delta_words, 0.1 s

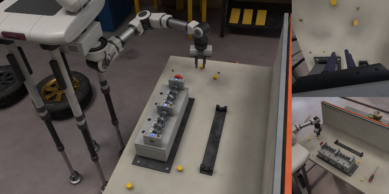R 188 1019 1318, -2 100 0, 99 2 -15, 28. Base. Camera 1997, -7 68 73, 99 11 0

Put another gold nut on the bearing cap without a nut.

R right 38 down 28 away 30 ccw 13 tipright 1 B500500500
